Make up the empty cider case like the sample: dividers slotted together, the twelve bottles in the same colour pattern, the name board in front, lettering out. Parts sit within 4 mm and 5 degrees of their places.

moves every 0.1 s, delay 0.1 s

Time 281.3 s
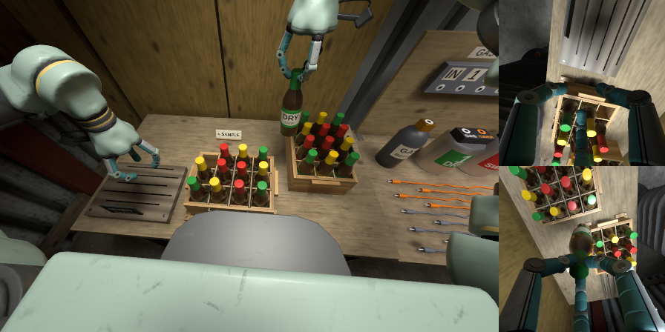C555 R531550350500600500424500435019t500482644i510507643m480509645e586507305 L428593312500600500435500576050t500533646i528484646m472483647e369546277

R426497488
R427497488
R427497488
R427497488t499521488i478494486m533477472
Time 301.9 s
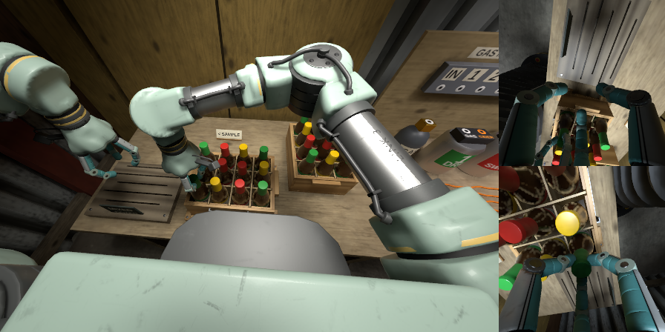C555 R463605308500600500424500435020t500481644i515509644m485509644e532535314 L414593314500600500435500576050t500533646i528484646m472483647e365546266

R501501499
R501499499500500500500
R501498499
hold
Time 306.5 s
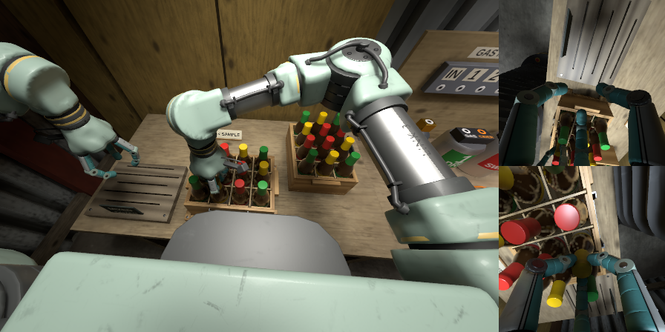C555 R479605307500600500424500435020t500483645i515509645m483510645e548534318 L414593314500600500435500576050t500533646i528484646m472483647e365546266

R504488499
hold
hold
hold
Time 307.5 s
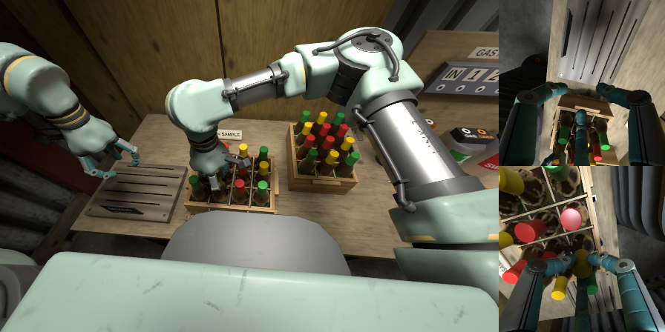C555 R480601307500600500424500435019t500483645i515509645m483510645e549531317 L414593314500600500435500576050t500533646i528484646m472483647e364546266

R501508498
R501508499
R501506499
R501504499
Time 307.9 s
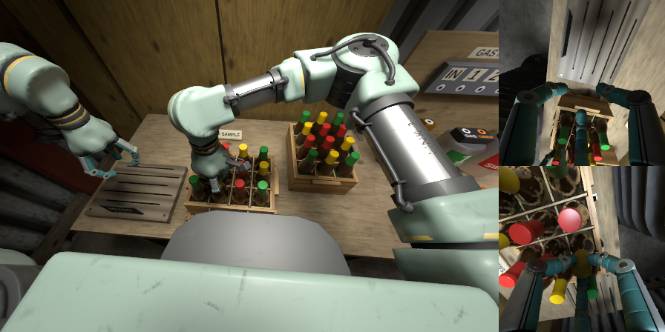C555 R480604307500600500424500435019t500483645i515509645m483510645e549533318 L414593314500600500435500576050t500533646i528484646m472483647e364546266

R501503498
R501502498
hold
hold
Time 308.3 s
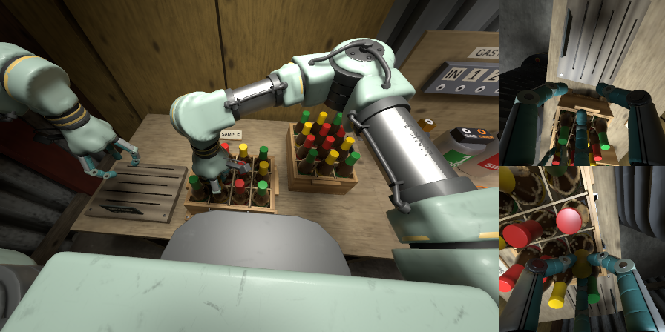C555 R480606307499600501424500435019t500483645i515509645m483510645e549535318 L414593314500600500435500576050t500533646i528484646m472483647e364546266

hold
hold
R501505499t500513493i482491489m519490489
R501509499t500501500i499500500m501500500
R501504499t500499500i501501500m499501500
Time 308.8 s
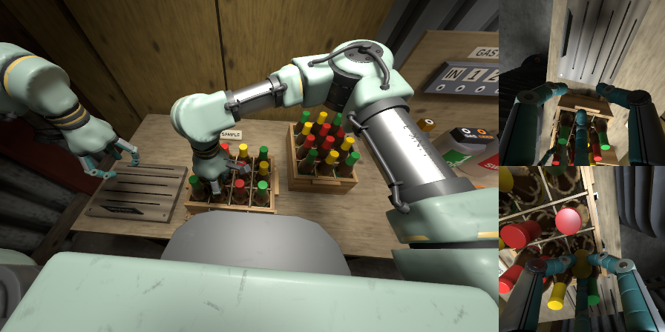C555 R480607307499600501424500435020t500482645i515509645m483510645e549535318 L414593314500600500435500576050t500533646i528484646m472483647e364546266

R502496498t500498500i502501500m498501500
R501480499t500497500i503502500m498501500
R501466499t500493500i507504500m495503500
R502460503t500492501i507504501m494503501
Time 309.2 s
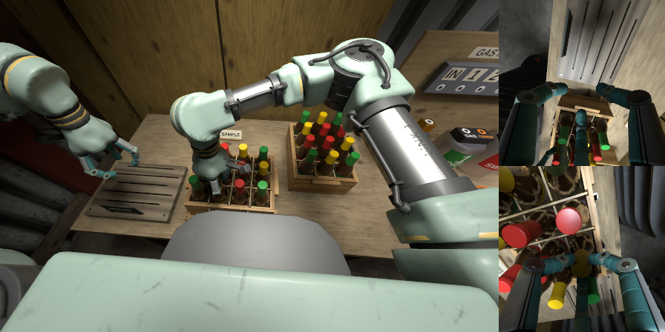C555 R480605307499600501424500435028t500479645i518511645m480512646e549535318 L414593314500600500435500576050t500533646i528484646m472483647e364546266

R503462509t500493501i506503501
R505477526t500497501i503502501m498501501e507496500
R507491541
R507502545
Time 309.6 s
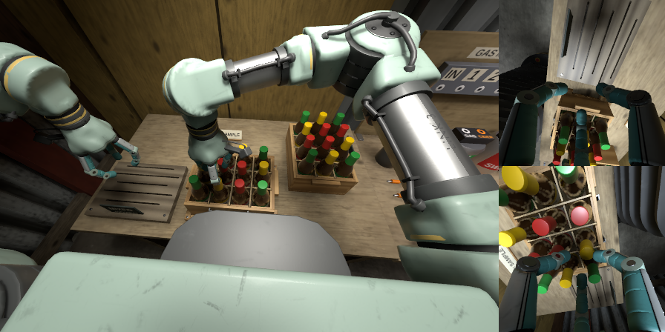C555 R481594312499600501424500435041t500471646i525514646m475514647e550527317 L414593314500600500435500576050t500533646i528484646m472483647e364546266

R507505540
R505503524
R503500511
hold
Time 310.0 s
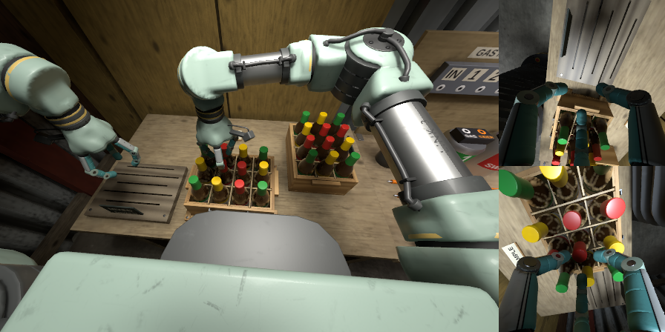C555 R482596323499600500424500435041t500471646i525514646m475514647e553531317 L414593314500600500435500576050t500533646i528484646m472483647e364546266

hold
R501499499
hold
hold
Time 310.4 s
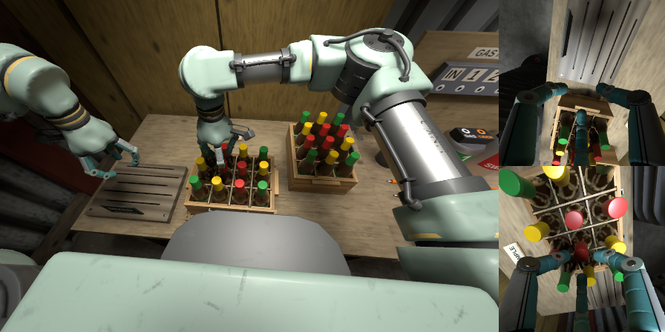C555 R482596324499600501424500435041t500472646i525514646m475514647e553532318 L414593314500600500435500576050t500533646i528484646m472483647e364546266

R501510500500500499500
R500521501499500499500
R500529501
R500529500
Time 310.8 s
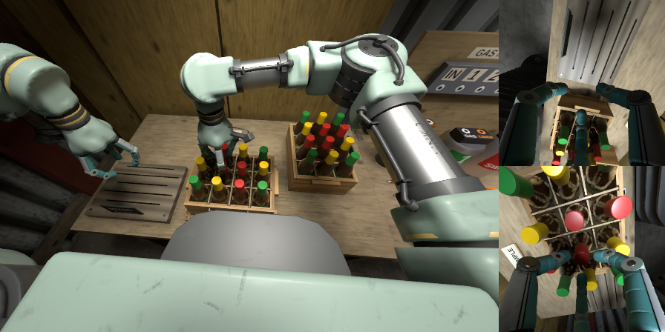C555 R482600324500600500424500435041t500472646i525514646m475514647e552533318 L414593314500600500435500576050t500533646i528484646m472483647e364546266

R501520499
hold
hold
hold
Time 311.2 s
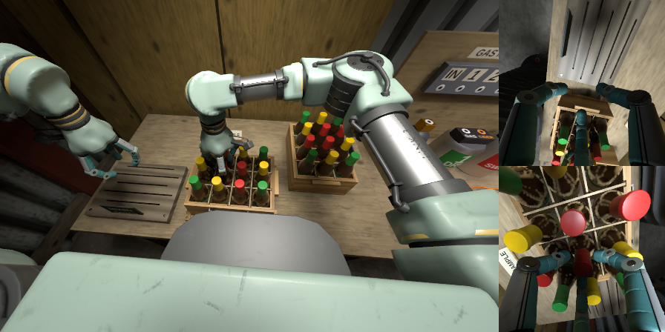C555 R482606325500600499424500435041t500472646i525514646m475514647e552539319 L414593314500600500435500576050t500533646i528484646m472483647e364546266

hold
Rt500508500i493496500m508496500
Rt500503499i496498499m505497498
Rt500513495i484490493m517490492
Rt500504500i496498500m504497500
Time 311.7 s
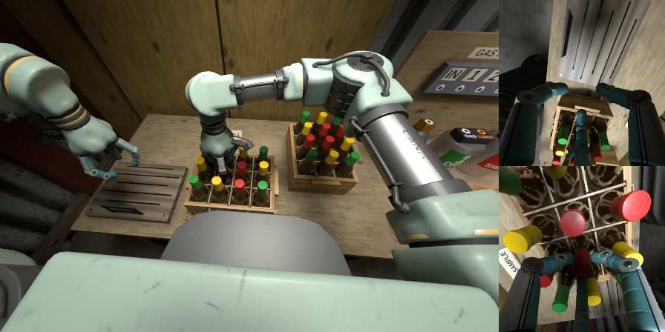C555 R482607325500600500424500435030t500476646i520512646m480511646e552539319 L414593314500600500435500576050t500533646i528484646m472483647e364546266

Rt500501502i501501502m497502502
Rt500501500i495497498m505498498
Rt500513493i481489488m519489488
Rt500522488i472484481m529484481
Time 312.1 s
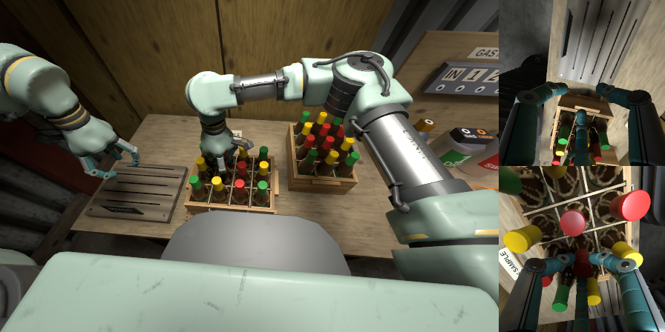C555 R482607325500600500424500435023t500480646i517510645m482510645e552539319 L414593314500600500435500576050t500533646i528484646m472483647e364546266

Rt500517492i477487487m524487487
Rt500518491i476487485m525487485
R501496499t500519490i475486484m526486484
R501493499i474486483m526486483
R500488498m527485482
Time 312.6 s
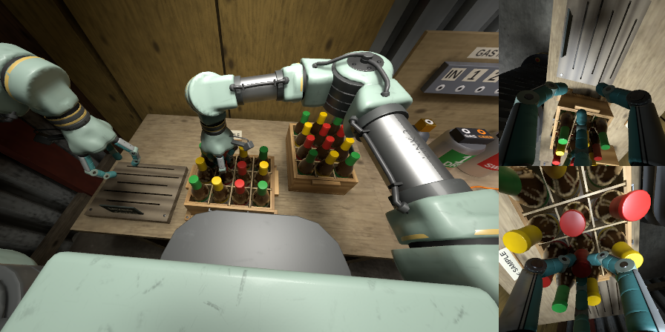C555 R482607325500600500424500435020t500482645i516508645m484509645e552539319 L414593314500600500435500576050t500533646i528484646m472483647e364546266

R498483497t500522487i471484479m530484478
R497482496t500525485i468483475m533482475
R497485496t500526484i467482474m533482474
hold
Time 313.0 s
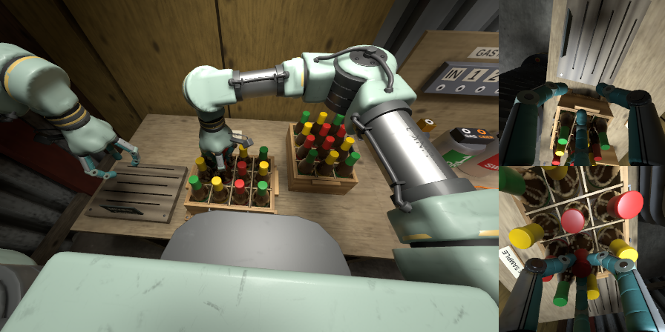C555 R482603324500600500424500435020t500482645i515508645m484509645e552537318 L414593314500600500435500576050t500533646i528484646m472483647e364546266

Rt500525485
hold
hold
hold
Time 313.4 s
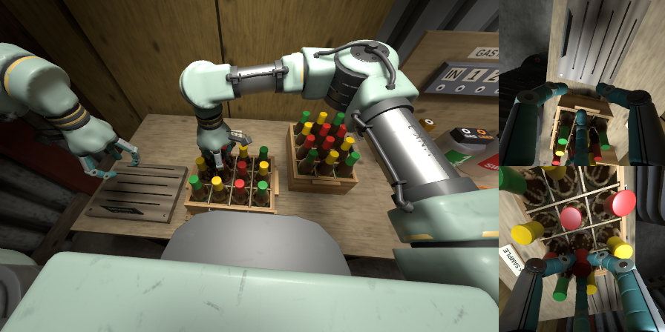C555 R481602324500600500424500435019t500482645i515508645m484509645e551535318 L414593314500600500435500576050t500533646i528484646m472483647e364546266

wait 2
R502501499
R502505500500500501500
R502509500
R502509499
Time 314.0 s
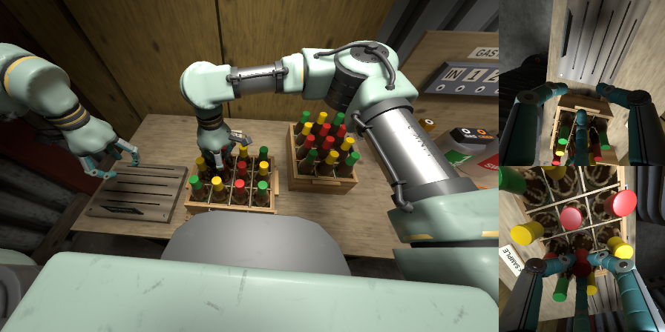C555 R481602324500600499424500435019t500482645i515508645m484509645e551536318 L414593314500600500435500576050t500533646i528484646m472483647e364546266

R501507499
R501504498
R501502499
R501501498
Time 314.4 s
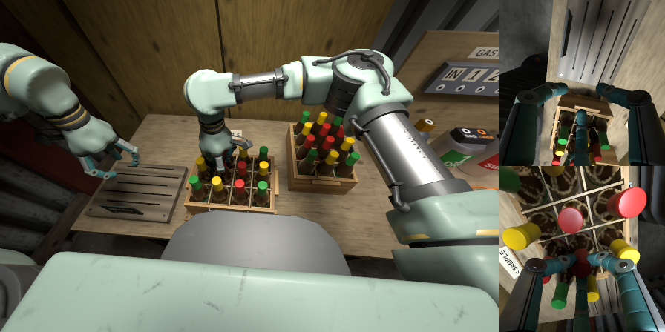C555 R481606324500600499424499435019t500482645i515508645m484509645e552539318 L414593314500600500435500576050t500533646i528484646m472483647e364546266

hold
hold
R501498499
hold
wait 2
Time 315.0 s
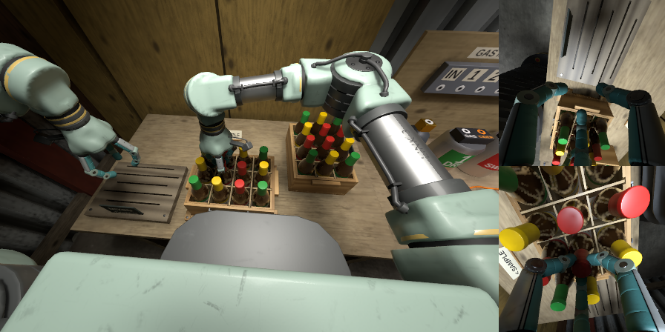C555 R481607324500600499424499435019t500482645i515508645m484509645e552539319 L414593314500600500435500576050t500533646i528484646m472483647e364546266

Ri467483474
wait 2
R501495497
R500493497
R500493497
hold
R501498498
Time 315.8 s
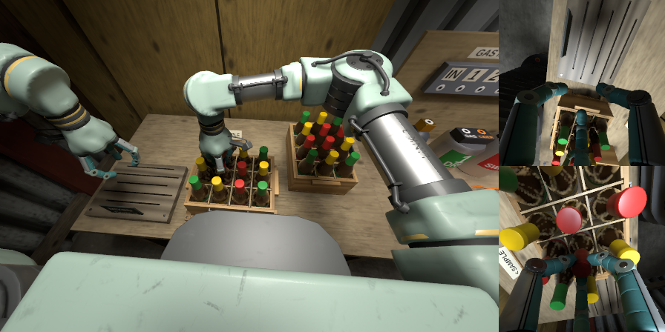C555 R481606324500600499424499435019t500482645i515508645m484509645e551539319 L414593314500600500435500576050t500533646i528484646m472483647e364546266

R501500498m534481473
R501501499
R501501499
hold
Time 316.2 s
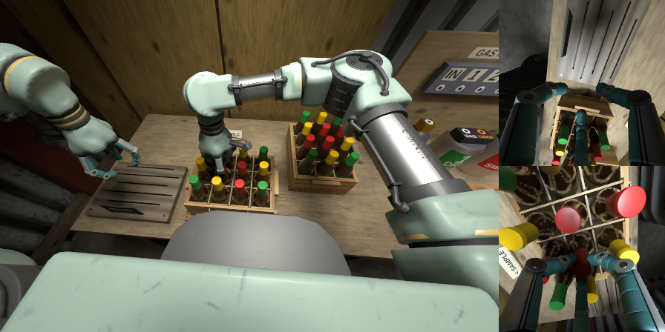C555 R481606324500600499424499435019t500482645i515508645m484509645e551539319 L414593314500600500435500576050t500533646i528484646m472483647e364546266

hold
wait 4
R501506498t500513494i481491490m519490489
R501510498t500500501i499500500m501500500
R501506498t500499500i501501500m499501500
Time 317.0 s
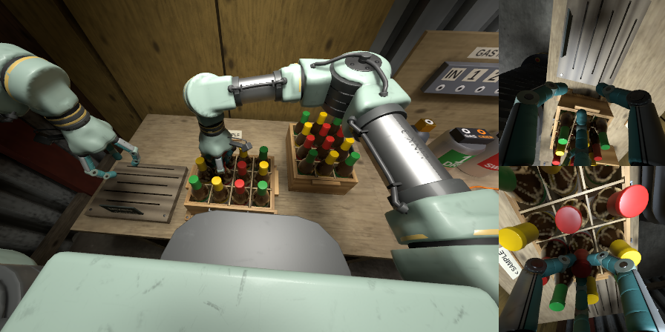C555 R481607324499600500424499435020t500482645i515508645m483509645e551539319 L414593314500600500435500576050t500533646i528484646m472483647e364546266

R501497498t500498500i502501500m498501500
R501480499t500497499i503502500m498501500
R501466500t500494500i507504500m495503500
R504460500t500492501i507504501m495504501
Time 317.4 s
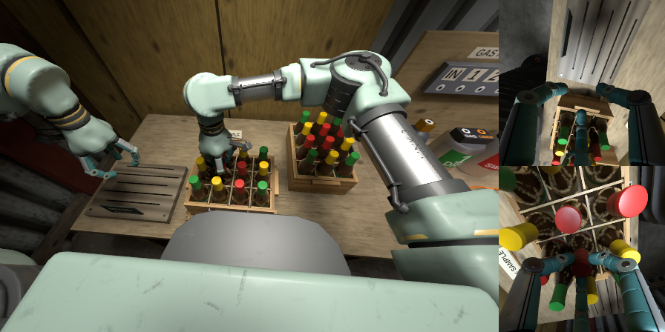C555 R481605324500600499424499435028t500477645i518510645m480510646e551539318 L414593314500600500435500576050t500533646i528484646m472483647e364546266

R508462504m496503501
R519474514t500497501i503502501
R530488526
R539499534m499501500
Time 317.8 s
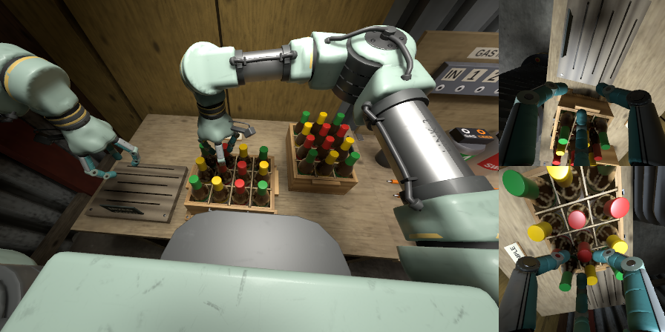C555 R484595326499600500424499435040t500471646i524514646m476514647e553531318 L414593314500600500435500576050t500533646i528484646m472483647e365546266

R541504535
R536504530501500500500
R528503523
R518501513
